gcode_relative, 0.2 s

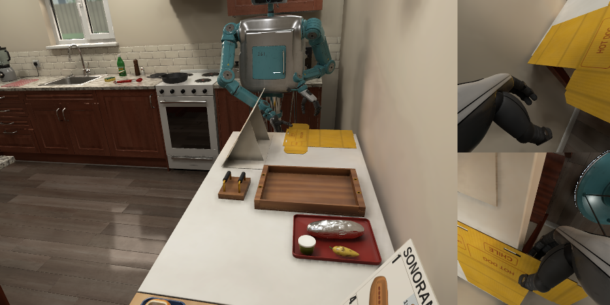R 304 152 1, 38 92 0, 0 0 -100, 40, tips 15 20 124, 21 74 125, 4 75 126. L 139 247 55, 0 0 -100, -38 -92 0, 60, tips 15 -9 124, 21 -84 125, 5 -84 125. Base. Camera 2052 346 670, -87 -28 -41, -28 96 -7

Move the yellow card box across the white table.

T1 G91 G1 X1.8 Y4.4 Z-0.2 A0.0 B0.0 C0.0 S39.9
T2 G91 G1 X0.0 Y0.0 Z0.0 A0.0 B0.0 C0.0 S59.8
